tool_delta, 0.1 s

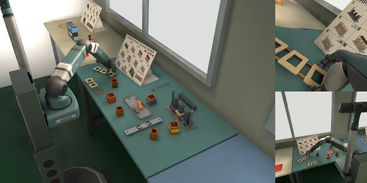R -235 1124 1811, -17 98 12, 58 0 82, 54, tips 15 13 125, 24 82 125, 6 82 125. Base. Camera 1994, 0 59 81, 100 1 0

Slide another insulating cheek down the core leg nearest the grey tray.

R500501497500500500485t500506500i500497500m500496500 B500500500
